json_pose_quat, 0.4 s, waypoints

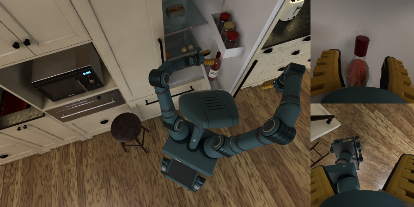R 443 -302 1316, 0 0 -100, 0 -100 0, 87. L 565 127 1305, 65 -76 -9, -76 -65 0, 62. Camera -311 -17 2247, 36 30 -88, 48 -87 -11
{"right": {"position": [0.443, -0.302, 1.316], "rotation": [0.000, 1.000, 0.000, 0.000], "gripper": 0.087}, "left": {"position": [0.565, 0.127, 1.305], "rotation": [0.281, 0.670, -0.309, 0.614], "gripper": 0.062}}

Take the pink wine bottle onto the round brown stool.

{"left": {"position": [0.604, 0.085, 1.297], "rotation": [0.280, 0.670, -0.308, 0.614], "gripper": 0.054}}
